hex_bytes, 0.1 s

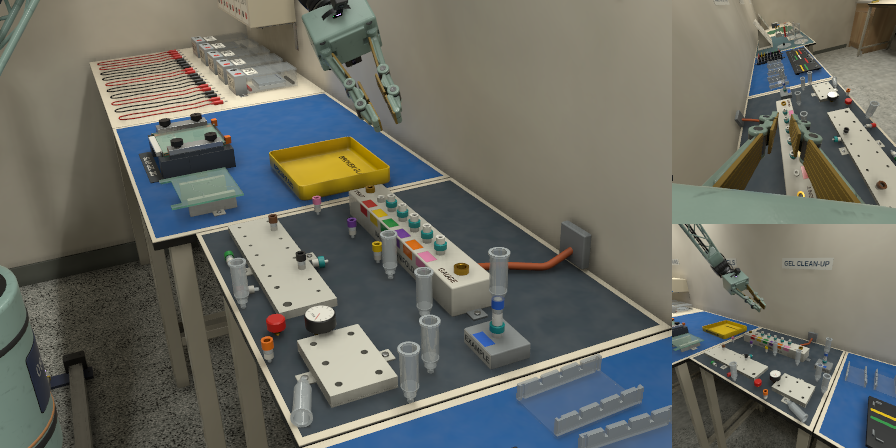R 53 375 1192, 30 52 -80, -94 30 -16, 23. Base. Camera 600, -3 44 90, 100 7 0

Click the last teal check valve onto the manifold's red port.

8E185E7D67B075091DDDD800800800
